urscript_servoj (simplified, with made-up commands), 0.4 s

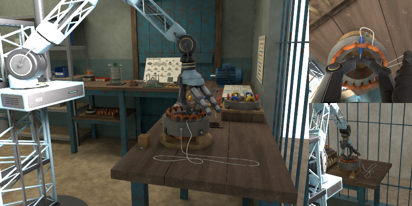R joints -29 41 -14 94 10 43 36, 754 246 127, 7 -3 -100, 91 -41 7, 0, tips 0 -13 176, 30 120 161, 0 10 178, -30 121 161. Torso joints 497. Base. Camera 1075 -780 406, -42 88 -22, 90 43 -3
servoj([-0.5084, 0.7094, -0.2438, 1.6391, 0.1786, 0.7547, 0.6204])
rq_move(255)
set_thumb([0.000, -0.013, 0.176])
set_index([0.030, 0.120, 0.161])
set_middle([0.000, 0.010, 0.178])
set_ring([-0.030, 0.121, 0.161])
set_torso([0.497])
set_base([0.000, 0.000, 0.0000])

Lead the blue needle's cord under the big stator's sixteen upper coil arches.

servoj([-0.4683, 0.6731, -0.2217, 1.7013, 0.1610, 0.7196, 0.5283])
set_thumb([0.000, -0.005, 0.173])
set_index([0.030, 0.108, 0.169])
set_middle([0.000, -0.001, 0.173])
set_ring([-0.030, 0.108, 0.169])
set_base([0.000, 0.000, 0.0002])
